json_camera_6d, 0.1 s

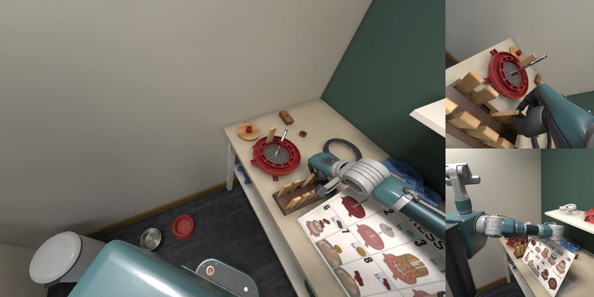R 345 95 644, 24 50 83, -38 -74 56, 0, tips 15 36 124, 17 55 125, 7 44 71, -10 40 63, -21 39 57. Base. Camera 691, 0 -60 -80
{"arm": {"position": [0.345, 0.095, 0.644], "rotation": [-0.892, 0.451, -0.010, -0.380, -0.739, 0.556], "gripper": 0.000, "thumb": [0.015, 0.036, 0.124], "index": [0.017, 0.055, 0.125], "middle": [0.007, 0.044, 0.071], "ring": [-0.010, 0.040, 0.063], "little": [-0.021, 0.039, 0.057]}, "base": [0.000, 0.000, 0.000]}

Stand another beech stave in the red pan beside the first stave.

{"arm": {"position": [0.337, 0.077, 0.634], "rotation": [-0.883, 0.469, -0.020, -0.400, -0.731, 0.553], "gripper": 0.000, "thumb": [0.017, 0.049, 0.119], "index": [0.019, 0.041, 0.120], "middle": [0.007, 0.044, 0.068], "ring": [-0.010, 0.041, 0.061], "little": [-0.020, 0.039, 0.055]}, "base": [0.000, 0.000, 0.000]}
